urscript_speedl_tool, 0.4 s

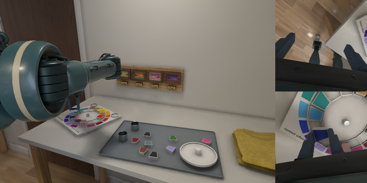R -343 381 879, 0 100 0, 100 0 10, 30. L -614 229 836, 0 100 0, 100 0 3, 110. Base. Camera 450, -1 32 95, 100 2 0

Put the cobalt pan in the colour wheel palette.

speedl(in_tool([0.013, -0.029, 0.034, 0.02, -0.01, 0.18]), a=5) # right
rq_move(191) # right
speedl(in_tool([0.000, 0.000, 0.000, 0.00, 0.00, 0.00]), a=5) # left
rq_move(0) # left
set_base([0.000, 0.000, 0.000])
